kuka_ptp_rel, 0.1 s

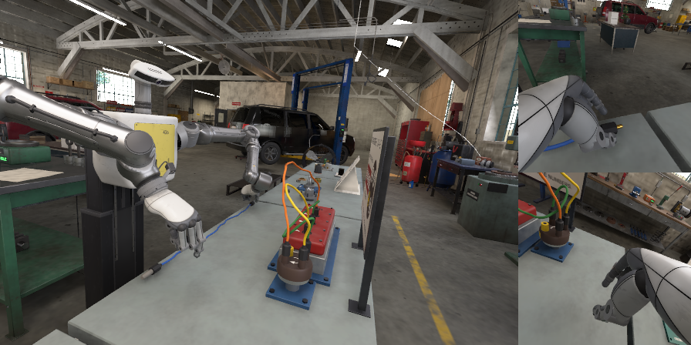R joints 91 96 -102 120 -113 40 -110, 535 -342 165, 3 20 -98, 99 -16 0, 22, tips 14 24 134, 17 78 135, 7 47 80, -11 43 71. L joints 63 79 -96 128 90 -105 -102, 349 504 40, -1 63 -78, 100 1 0, 23, tips 14 -23 134, 16 -78 135, 7 -47 80, -11 -44 71. Torso joints 741. Base. Camera 871 -805 461, -34 92 -18, 93 36 8

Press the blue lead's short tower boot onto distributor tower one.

R: GRIP(22.5)
L: PTP_REL {A1 -0.60, A2 -0.56, A3 -0.19, A4 -0.61, A5 -0.61, A6 0.44, A7 0.00}
L: GRIP(23.2)
